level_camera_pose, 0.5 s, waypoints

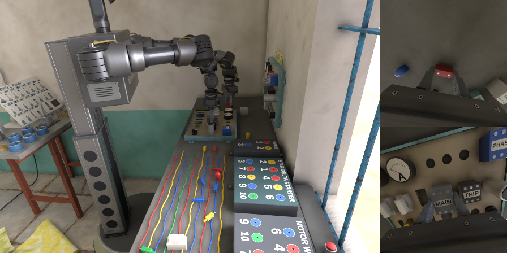R 81 502 1137, 0 100 0, -17 0 -99, 43. L 216 528 1417, 0 100 0, 52 0 -86, 41. Base. Camera 555, -3 43 90, 100 8 0
R520626534500600500483500401043 L554632604500600500552500414041 B500500500

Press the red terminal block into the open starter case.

R520626534500600500483500401031 L555633604500600500552500414030
